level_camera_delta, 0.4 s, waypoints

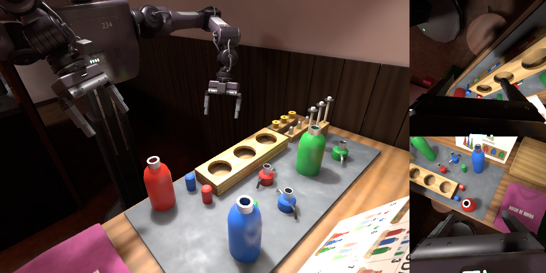R -255 245 502, 41 90 -16, -36 0 -93, 110. L 29 418 828, -18 91 -38, 95 6 -30, 110. Base. Camera 585, -4 53 85, 100 8 0

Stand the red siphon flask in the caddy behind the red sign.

R499500500501501500500 L420493414477563479500 B500500500
